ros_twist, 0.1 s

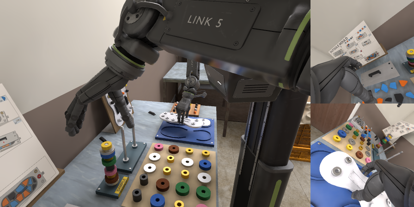R 170 -284 80, 5 -4 -100, 59 81 0, 51, tips 13 8 105, 20 71 105, 5 72 105, -9 36 47, -18 35 43. L 431 300 397, 0 0 -100, -100 0 0, 81, tips 13 10 103, 18 -89 104, 3 -90 105, -11 -90 102, -24 -88 86. Base. Camera 338 612 572, -1 -92 -40, -100 3 -3

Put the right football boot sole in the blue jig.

right_twist: {linear: {x: -0.050, y: 0.100, z: -0.067}, angular: {x: -0.03, y: -0.03, z: 0.69}}
right_gripper: {position: 0.036}
right_thumb: {thumb_x: 0.000, thumb_y: 0.000, thumb_z: 0.000}
right_index: {index_x: 0.000, index_y: 0.000, index_z: 0.000}
right_middle: {middle_x: 0.000, middle_y: 0.000, middle_z: 0.000}
right_ring: {ring_x: 0.000, ring_y: 0.000, ring_z: 0.000}
right_little: {little_x: 0.000, little_y: 0.000, little_z: 0.000}
left_twist: {linear: {x: 0.000, y: 0.000, z: 0.000}, angular: {x: 0.00, y: 0.00, z: 0.00}}
left_gripper: {position: 0.081}
left_thumb: {thumb_x: 0.000, thumb_y: 0.000, thumb_z: 0.000}
left_index: {index_x: 0.000, index_y: 0.000, index_z: 0.000}
left_middle: {middle_x: 0.000, middle_y: 0.000, middle_z: 0.000}
left_ring: {ring_x: 0.000, ring_y: 0.000, ring_z: 0.000}
left_little: {little_x: 0.000, little_y: 0.000, little_z: 0.000}
cmd_vel: {linear: {x: 0.000, y: 0.000}, angular: {z: 0.00}}
